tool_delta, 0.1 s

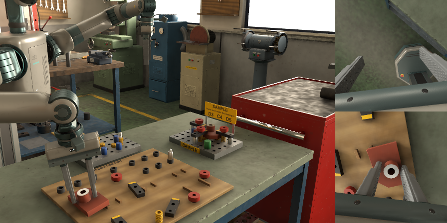R -222 495 800, 10 99 10, -93 13 -34, 44. L -97 267 1650, 0 100 0, -2 0 -100, 128. Base. Camera 540, 0 31 95, 100 -1 0

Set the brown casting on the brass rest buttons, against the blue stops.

R500500500500500500500 L500500500500500500500 B500500500
